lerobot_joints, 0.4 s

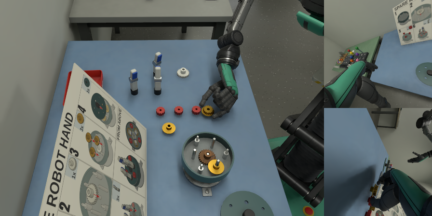R joints 114 125 -138 139 108 -15 -126, 380 -285 22, 83 -8 -55, 10 100 0, 26, tips 15 19 125, 15 75 125, 7 43 74, -10 40 66, -21 39 60. L joints 86 49 -51 112 59 -98 50, 542 178 241, 0 0 -100, -100 0 0, 96, tips 15 12 123, 21 -106 124, 4 -106 125, -12 -107 122, -28 -104 102. Torso joints 195. Base. Camera 849 8 686, -42 -46 -78, -75 66 2
{"right_j1.pos": 113.9, "right_j2.pos": 124.8, "right_j3.pos": -138.1, "right_j4.pos": 139.3, "right_j5.pos": 107.8, "right_j6.pos": -15.4, "right_j7.pos": -125.7, "right_grip.pos": 27, "right_thumb_x.pos": 15.1, "right_thumb_y.pos": 18.6, "right_thumb_z.pos": 124.6, "right_index_x.pos": 15.0, "right_index_y.pos": 75.5, "right_index_z.pos": 125.5, "right_middle_x.pos": 6.6, "right_middle_y.pos": 43.3, "right_middle_z.pos": 74.3, "right_ring_x.pos": -9.6, "right_ring_y.pos": 40.0, "right_ring_z.pos": 65.9, "right_little_x.pos": -21.4, "right_little_y.pos": 39.0, "right_little_z.pos": 59.9, "left_j1.pos": 85.9, "left_j2.pos": 48.6, "left_j3.pos": -50.5, "left_j4.pos": 111.9, "left_j5.pos": 59.4, "left_j6.pos": -97.9, "left_j7.pos": 49.6, "left_grip.pos": 100, "left_thumb_x.pos": 15.1, "left_thumb_y.pos": 12.0, "left_thumb_z.pos": 123.1, "left_index_x.pos": 21.1, "left_index_y.pos": -105.7, "left_index_z.pos": 124.2, "left_middle_x.pos": 4.0, "left_middle_y.pos": -106.2, "left_middle_z.pos": 125.3, "left_ring_x.pos": -12.5, "left_ring_y.pos": -106.9, "left_ring_z.pos": 121.5, "left_little_x.pos": -28.1, "left_little_y.pos": -104.4, "left_little_z.pos": 102.2, "t1.pos": 195.2, "forward.pos": 0.0, "left.pos": 0.0, "turn_left.pos": 0.0}

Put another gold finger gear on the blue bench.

{"right_j1.pos": 114.1, "right_j2.pos": 125.1, "right_j3.pos": -138.4, "right_j4.pos": 139.3, "right_j5.pos": 107.5, "right_j6.pos": -15.7, "right_j7.pos": -125.7, "right_grip.pos": 17, "right_thumb_x.pos": 15.1, "right_thumb_y.pos": 25.6, "right_thumb_z.pos": 124.6, "right_index_x.pos": 15.0, "right_index_y.pos": 70.2, "right_index_z.pos": 125.5, "right_middle_x.pos": 6.5, "right_middle_y.pos": 43.3, "right_middle_z.pos": 74.4, "right_ring_x.pos": -9.7, "right_ring_y.pos": 40.0, "right_ring_z.pos": 65.9, "right_little_x.pos": -21.3, "right_little_y.pos": 39.0, "right_little_z.pos": 60.0, "left_j1.pos": 85.8, "left_j2.pos": 48.6, "left_j3.pos": -50.6, "left_j4.pos": 111.9, "left_j5.pos": 59.3, "left_j6.pos": -97.8, "left_j7.pos": 49.6, "left_grip.pos": 100, "left_thumb_x.pos": 15.1, "left_thumb_y.pos": 12.0, "left_thumb_z.pos": 123.1, "left_index_x.pos": 21.1, "left_index_y.pos": -105.7, "left_index_z.pos": 124.2, "left_middle_x.pos": 4.0, "left_middle_y.pos": -106.2, "left_middle_z.pos": 125.3, "left_ring_x.pos": -12.5, "left_ring_y.pos": -106.9, "left_ring_z.pos": 121.5, "left_little_x.pos": -28.1, "left_little_y.pos": -104.4, "left_little_z.pos": 102.2, "t1.pos": 196.0, "forward.pos": 0.0, "left.pos": 0.0, "turn_left.pos": 0.0}
